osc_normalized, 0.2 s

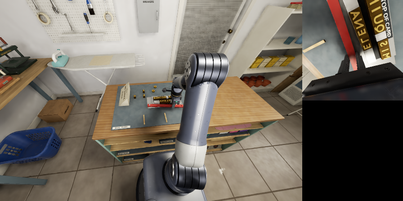R 496 -82 30, 0 1 -100, 99 -14 0, 21. Base. Head -6 49. Camera 19 144 655, 66 -7 -75, -11 -99 0

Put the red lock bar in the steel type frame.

[-0.001, 0.001, -0.006, -0.004, 0.001, -0.002, 0.34, 0.000, 0.000, 0.000, 0.000, 0.000]
